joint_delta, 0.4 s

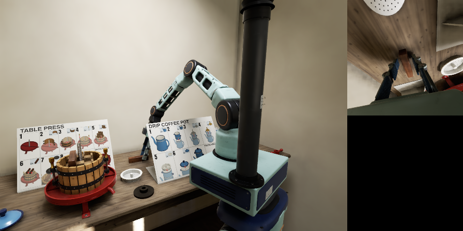R joints 27 58 27 86 -5 36 -77, 622 1 35, 13 32 -94, -93 36 0, 44. Torso joints 389. Base. Camera -274 579 481, 72 -67 -19, -68 -73 -1

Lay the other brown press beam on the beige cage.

R500501500499500500500456 B500500500
